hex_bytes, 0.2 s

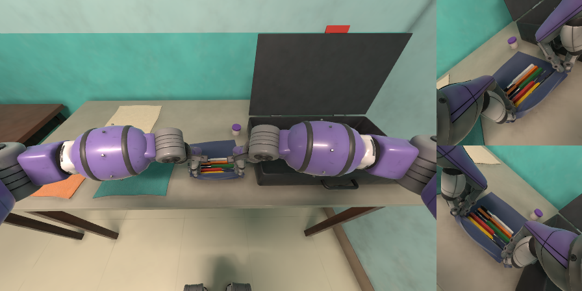R 78 466 284, 3 98 -21, -21 21 95, 0, tips 14 40 125, 25 47 125, 5 51 125, -10 43 56. L -80 472 284, 3 98 -22, -14 -21 -97, 0, tips 14 -37 125, 22 -48 125, 5 -48 126, -13 -47 122. Base. Head 0 49. Camera 520, 0 75 66, 100 0 0

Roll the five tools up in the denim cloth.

7EF86B7B89058167DFFFF8008008008008008008008008008008008007E97B27D372583E7E2FFF800800800800800800800800800800800800800800800800800
